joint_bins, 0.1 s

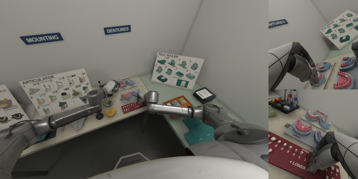R joints 26 46 -61 115 11 -61 73, 558 -155 853, 0 14 -99, 99 11 1, 0, tips 18 43 122, 19 58 123, 6 47 77, -11 44 69. L joints 41 41 -70 103 -18 -28 78, 645 1 981, 43 -37 -82, -62 54 -57, 0, tips 18 -39 122, 19 -63 124, 7 -47 80, -11 -43 71. Torso joints 830. Base. Head -12 48. Camera 132 -17 1526, 65 -14 -75, -21 -98 0

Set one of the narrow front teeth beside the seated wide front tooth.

128 128 128 129 128 128 128 0 128 128 128 128 128 128 128 128 127 128 128 127 128 128 128 128 128 128 128 0 128 128 128 128 128 128 128 128 128 128 128 128 128 128 128 128 128 128
